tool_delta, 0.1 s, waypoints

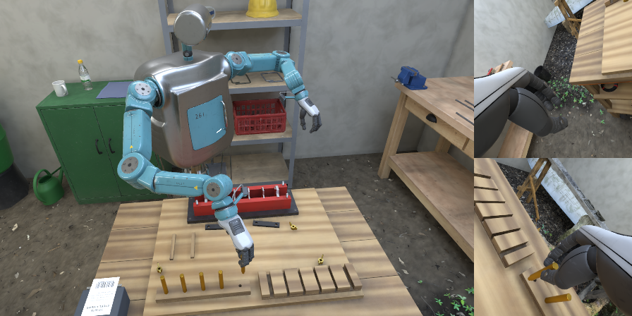R -4 730 566, 0 100 -1, 48 -1 -88, 5, tips 16 37 124, 22 58 125, 4 55 125. L 302 659 1202, 0 100 0, -74 0 67, 23, tips 15 -28 124, 22 -66 125, 5 -66 125. Base. Camera 1716, -2 56 83, 100 3 0

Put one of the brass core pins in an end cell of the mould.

R556446488501500496495t500506498i499496498m501499499 L500500500500501500501t500500500i500500500m500500501 B500500500
